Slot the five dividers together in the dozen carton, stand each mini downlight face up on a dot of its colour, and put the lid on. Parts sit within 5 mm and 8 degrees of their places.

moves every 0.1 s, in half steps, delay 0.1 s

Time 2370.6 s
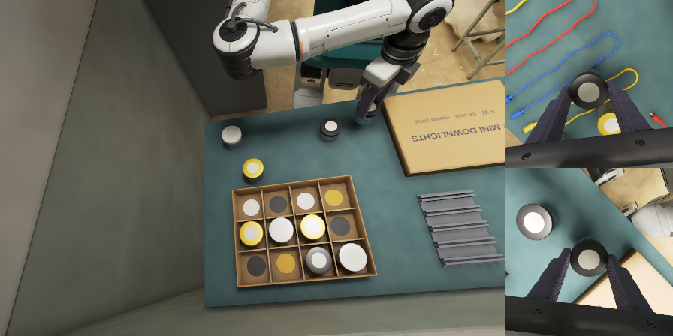C566 R554635344500600500577500564056e479576340 L742634323500600500466500406056e692568379

R400458500500502500500 L392464474
R380480500 L373484470
R376492500500502502500 L371494470500502502500
R378496500500504502500 L371500468
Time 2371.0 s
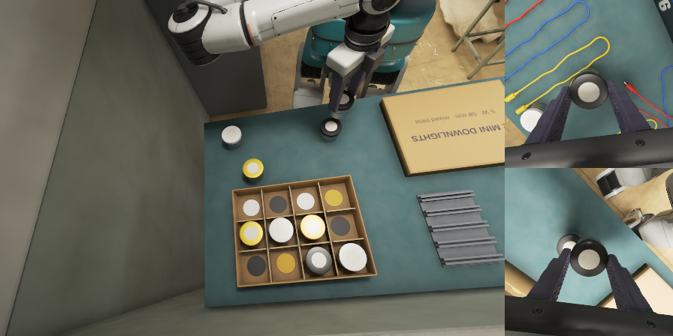C566 R532626344501600500577500563056e461571347 L719627317501600500465500406056e692566387

R378498500 L369502466
R378500502502502502500 L369502466500502502500
R378498502502502502500 L369502468
R376498500500504502500 L371502468
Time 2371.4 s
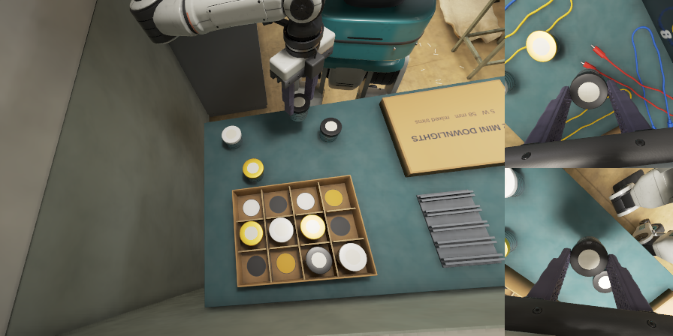C566 R505626344501600500579499562056e438572366 L691627310502600500464500407056e692565386

R376498500 L371502468500502504500
R376498498500504502500e454490609 L371500468
R378498498e466486603 L371500468500502502500
R378498500500502502500 L373500470
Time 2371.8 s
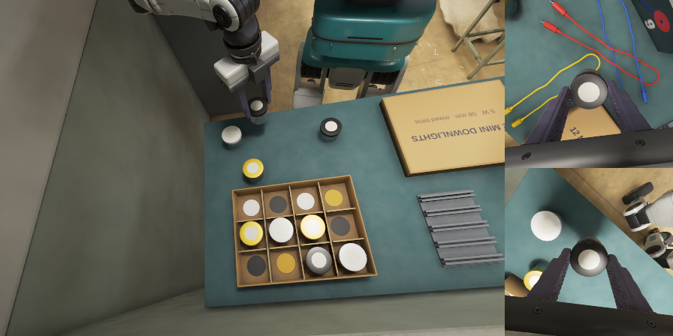C566 R478625344500600500580499559056e424572391 L663627303501600500463500407056e692566375

R380498500500502502500 L373500470
R390498500e493498538 L373500468500502502500e466504403
R404498500500502502500e495494550 L373500468e454498401
R426498501498502500500 L373498466e446494403
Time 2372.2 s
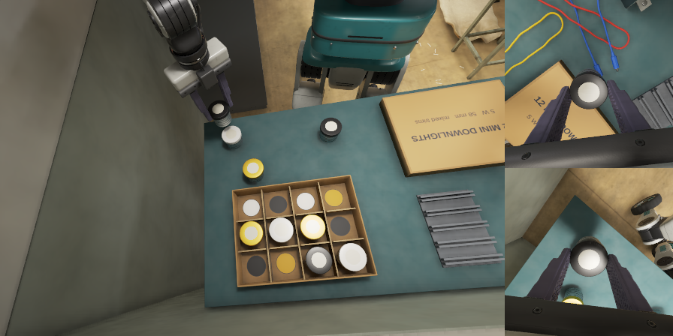C566 R453625344500600501581499558056e421570409 L635627296501600500462500408056e686567355

R452498501 L373502470500502500500e434494401
R478500500 L373500468
L373500468500502502500
L373500470
